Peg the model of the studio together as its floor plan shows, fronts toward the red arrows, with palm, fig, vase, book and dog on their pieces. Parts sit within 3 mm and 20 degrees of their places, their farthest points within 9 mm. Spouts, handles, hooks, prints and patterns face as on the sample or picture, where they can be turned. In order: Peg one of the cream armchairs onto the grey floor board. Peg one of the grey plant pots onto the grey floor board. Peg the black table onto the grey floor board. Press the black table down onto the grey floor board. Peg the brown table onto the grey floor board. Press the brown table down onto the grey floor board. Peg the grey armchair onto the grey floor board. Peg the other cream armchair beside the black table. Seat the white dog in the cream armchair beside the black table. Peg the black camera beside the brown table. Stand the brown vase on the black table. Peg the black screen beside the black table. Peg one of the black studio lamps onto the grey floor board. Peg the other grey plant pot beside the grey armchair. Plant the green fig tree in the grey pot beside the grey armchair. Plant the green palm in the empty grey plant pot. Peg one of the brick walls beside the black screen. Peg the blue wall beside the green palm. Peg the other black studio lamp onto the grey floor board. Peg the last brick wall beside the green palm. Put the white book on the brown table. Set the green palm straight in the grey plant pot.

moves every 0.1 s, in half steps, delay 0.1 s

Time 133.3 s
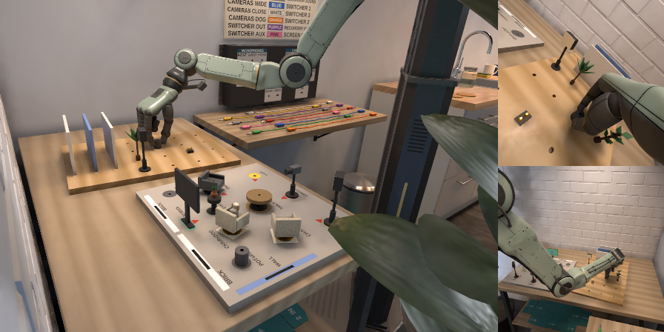C523 R431587497497600497431496428008t519537649i521576650m508552589r486548579e536532520

R500498500t502516495i503485495
R500478500m500500496r500500496
R500454500i502485495m500500496r500500497
R500430500m500500496r500500497
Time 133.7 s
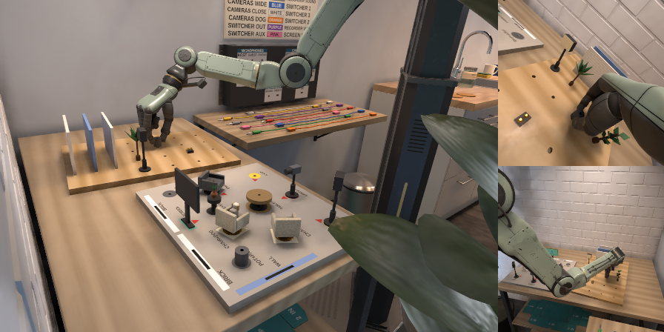C523 R431582497497600497431496428006t519538648i522575650m508552584r486548574e536532520

R501412498m500500496r500501497
R503402492500498500500
R505402480t502516496m500500496r500501497
R514418459499498497500
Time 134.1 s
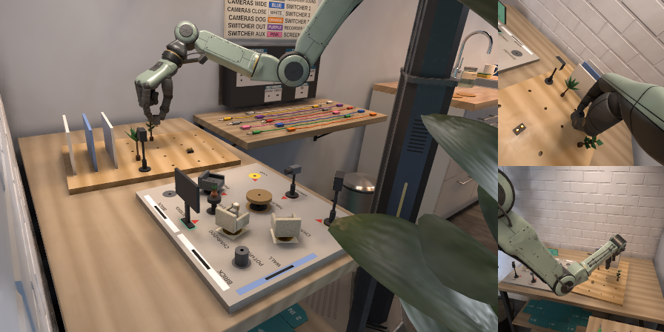C523 R432562495497600497431496428006t519538649i521575650m508552580r486549571e534531520

R521438440499496497500m500500497r500501497
R528468421m500501498
R534492408500496500500
R537510403500496500500m500502499r500502499
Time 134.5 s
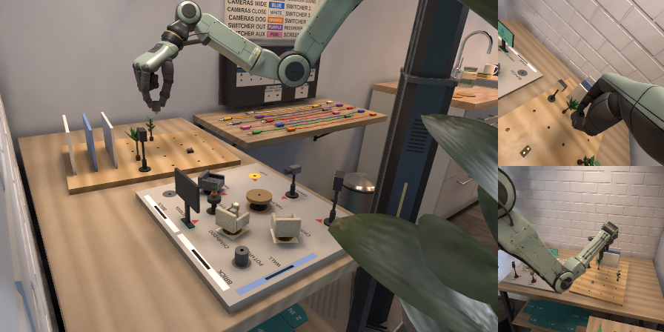C523 R438554479497600497433496426007t519538649i521575650m508553577r486550568e535531514

R534516403500496500500
R533520405
R536522404498496499500
R536522404
